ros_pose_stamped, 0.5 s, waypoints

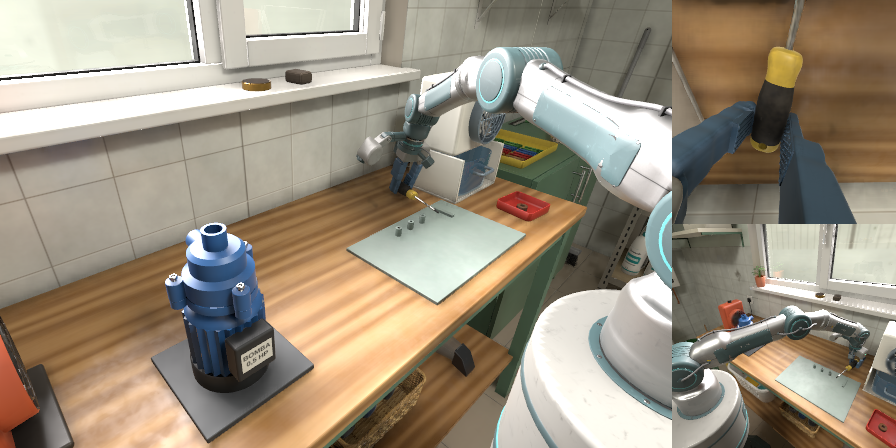R 833 -72 35, 21 10 -97, -11 99 8, 31. Base. Camera -127 487 539, 81 -31 -50, -35 -94 3
pose: {position: {x: 0.8334, y: -0.0723, z: 0.0352}, orientation: {x: -0.052, y: 0.992, z: 0.045, w: 0.108}}
gripper: {position: 0.0312}
base: {forward: 0.0000, left: 0.0000, turn_left: 0.000}

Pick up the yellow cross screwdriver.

pose: {position: {x: 0.8278, y: -0.0703, z: 0.0577}, orientation: {x: -0.061, y: 0.991, z: 0.044, w: 0.107}}
gripper: {position: 0.0214}
base: {forward: 0.0001, left: -0.0002, turn_left: -0.001}
